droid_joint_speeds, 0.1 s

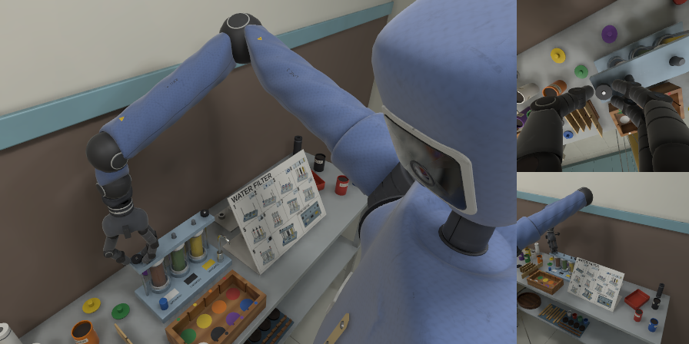R joints 111 31 -123 110 -63 9 -61, 720 -149 1064, 0 1 -100, -68 -74 0, 30, tips 0 -27 176, 15 25 178, -15 25 178. Torso joints 841. Base. Camera 148 288 1822, 33 -74 -58, -91 -42 2

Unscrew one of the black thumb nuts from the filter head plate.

[-0.16, 0.10, 0.23, -0.01, -0.19, -0.09, 1.79, 0.81, 0.000, 0.000, 0.000, 0.000, 0.000, 0.000, 0.000, 0.000, 0.000, -0.001, 0.000, 0.000, 0.00]
